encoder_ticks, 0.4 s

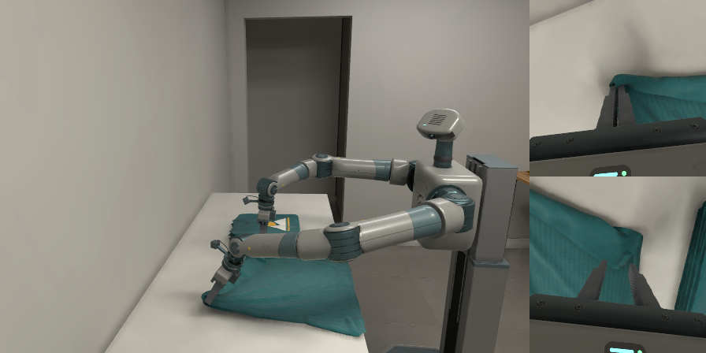R joints 93 9 -99 65 -88 80 -125, 747 -21 98, 9 0 -100, 0 -100 0, 44. L joints 89 35 -105 60 87 -47 19, 883 331 47, 49 -9 -87, -18 -98 0, 4. Torso joints 656. Base. Camera 519 1470 819, 14 -95 -27, -99 -14 -1
3111,2155,920,2784,1051,2963,626,44,3055,2445,856,2730,3041,1515,2262,4,656,0,0,2048

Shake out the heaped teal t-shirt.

3097,2154,917,2774,1061,2970,682,44,3055,2445,855,2730,3040,1515,2264,0,656,0,0,2048
